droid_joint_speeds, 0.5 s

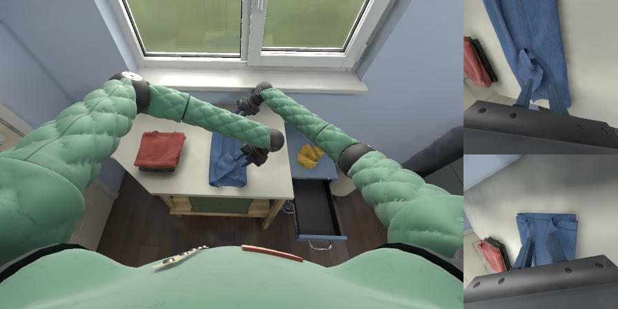R joints 44 21 -56 67 78 -65 21, 878 -33 836, 1 59 -81, 9 -81 -59, 30. L joints 71 9 -115 94 67 -99 64, 593 -46 848, 4 55 -83, -50 -71 -49, 30. Torso joints 893. Base. Head 0 57. Camera 138 -7 1637, 53 0 -85, 0 -100 0

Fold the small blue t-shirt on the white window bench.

[0.04, 0.29, -0.13, 0.51, -0.21, -0.18, -0.10, 0.67, 0.10, 0.37, 0.12, 0.43, -0.03, 0.36, -0.49, 0.70, 0.000, 0.000, -0.001, -0.002, 0.00, 0.00]
